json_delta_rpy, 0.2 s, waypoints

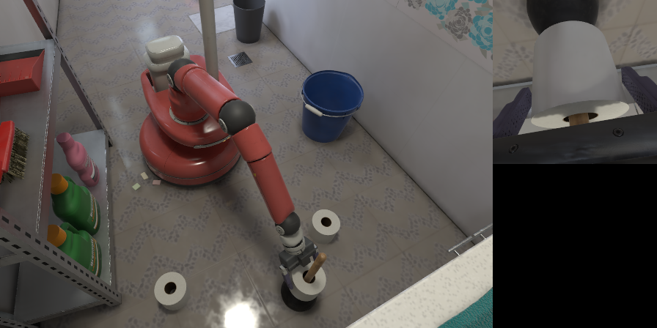R 795 94 185, 55 7 -83, -13 99 0, 110. Camera 956 -221 1245, -50 27 -82, 46 89 1

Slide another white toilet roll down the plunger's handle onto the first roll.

{"arm": {"position": {"x": -16.7, "y": -2.6, "z": 0.9}, "rotation": {"roll": 0.1, "pitch": 0.0, "yaw": 0.0}}}
